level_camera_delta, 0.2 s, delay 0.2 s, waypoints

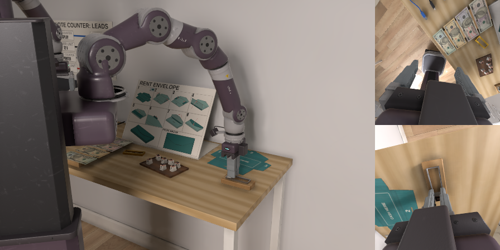R 155 573 1157, 1 100 0, -54 0 -84, 16. L -488 323 1324, 0 100 0, 99 0 16, 94. Base. Camera 614, 0 32 95, 100 1 0

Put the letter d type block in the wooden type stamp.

R497503502500500500484 L500500500500500500500 B500500500
